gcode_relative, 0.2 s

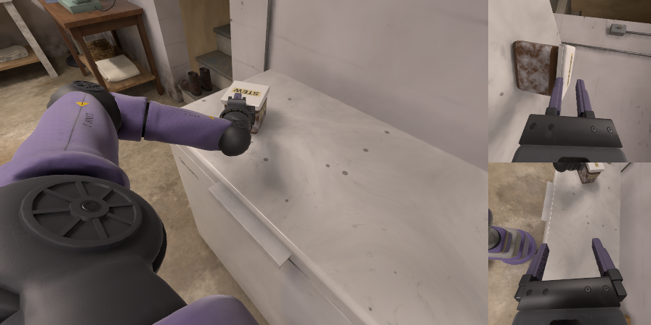R 304 -33 317, 15 74 -65, 89 19 42, 68. L 403 443 119, 65 73 -20, 17 12 98, 20. Camera 96 62 432, 44 51 -74, 76 -65 0

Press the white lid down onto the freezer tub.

T1 G91 G1 X-0.4 Y-0.1 Z0.1
T2 G91 G1 X7.5 Y5.6 Z18.6 A-7.2 B6.6 C-1.5 S8.6
